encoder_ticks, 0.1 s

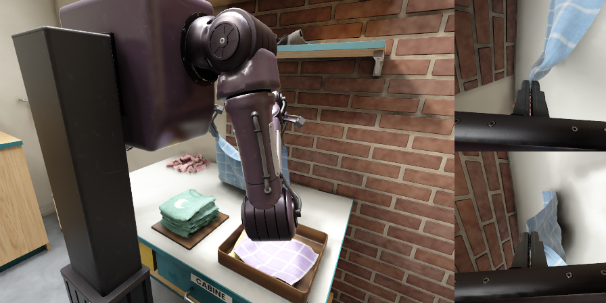R joints -6 16 -17 134 3 -88 -70, 468 -145 289, 61 0 -79, -79 0 -61, 2. L joints -1 17 -20 132 -17 -91 -48, 470 152 289, 61 0 -79, -79 0 -61, 2. Torso joints 866. Base. Camera -297 -425 530, 79 53 -32, 56 -83 1
1976,2229,1855,3571,2083,1052,1255,2,2040,2247,1822,3553,1858,1013,1506,2,866,0,0,2048

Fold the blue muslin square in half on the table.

1972,2230,1860,3571,2061,1058,1277,0,2041,2250,1819,3551,1858,1014,1509,0,892,0,0,2048
